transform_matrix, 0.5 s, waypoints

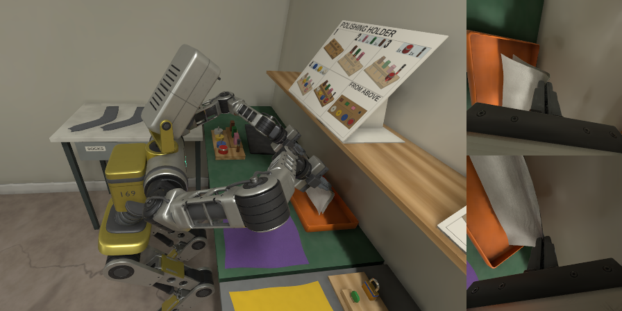R 570 -166 167, 83 -5 -56, 56 -4 83, 3. L 583 46 168, 83 -5 -56, 56 -4 83, 2. Base. Camera 95 -673 661, 22 80 -55, 97 -22 8
right matrix: 0.061 0.558 0.828 0.570 0.998 -0.035 -0.050 -0.166 0.001 0.829 -0.559 0.167; gripper: 0.003
left matrix: 0.065 0.559 0.827 0.583 0.998 -0.039 -0.052 0.046 0.003 0.828 -0.560 0.168; gripper: 0.002
base: 0.000 0.000 0.000

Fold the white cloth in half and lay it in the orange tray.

right matrix: 0.061 0.539 0.840 0.620 0.998 -0.035 -0.050 -0.170 0.002 0.841 -0.540 0.158; gripper: 0.006
left matrix: 0.065 0.541 0.838 0.631 0.998 -0.037 -0.053 0.043 0.002 0.840 -0.543 0.158
